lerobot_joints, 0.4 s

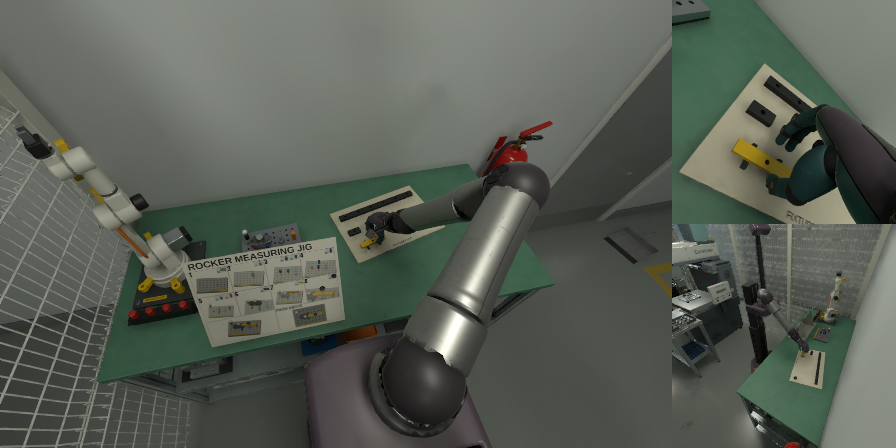R joints 46 73 31 94 -1 -7 -54, 576 -122 67, 0 0 -100, 97 24 0, 37, tips 15 21 124, 24 73 125, 6 73 125, -10 41 66, -21 39 60. Torso joints 909. Base. Head -11 53. Camera 16 138 927, 59 -12 -80, -20 -98 0
{"j1.pos": 46.0, "j2.pos": 73.0, "j3.pos": 31.1, "j4.pos": 93.5, "j5.pos": -1.3, "j6.pos": -6.6, "j7.pos": -54.4, "grip.pos": 39, "thumb_x.pos": 14.9, "thumb_y.pos": 20.5, "thumb_z.pos": 124.2, "index_x.pos": 23.5, "index_y.pos": 72.9, "index_z.pos": 125.5, "middle_x.pos": 5.8, "middle_y.pos": 72.5, "middle_z.pos": 125.5, "ring_x.pos": -9.8, "ring_y.pos": 40.6, "ring_z.pos": 66.4, "little_x.pos": -21.1, "little_y.pos": 38.6, "little_z.pos": 59.9, "t1.pos": 909.5, "forward.pos": 0.0, "left.pos": 0.0, "turn_left.pos": 0.0, "pan.pos": -11.5, "tilt.pos": 52.7}

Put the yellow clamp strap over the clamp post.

{"j1.pos": 46.0, "j2.pos": 78.7, "j3.pos": 31.2, "j4.pos": 90.5, "j5.pos": -3.3, "j6.pos": -9.2, "j7.pos": -55.1, "grip.pos": 26, "thumb_x.pos": 14.9, "thumb_y.pos": 28.8, "thumb_z.pos": 123.8, "index_x.pos": 23.5, "index_y.pos": 64.6, "index_z.pos": 125.0, "middle_x.pos": 6.3, "middle_y.pos": 64.3, "middle_z.pos": 125.0, "ring_x.pos": -9.8, "ring_y.pos": 40.6, "ring_z.pos": 65.8, "little_x.pos": -21.2, "little_y.pos": 38.8, "little_z.pos": 60.3, "t1.pos": 909.5, "forward.pos": 0.0, "left.pos": -0.1, "turn_left.pos": 0.0, "pan.pos": -11.5, "tilt.pos": 52.7}
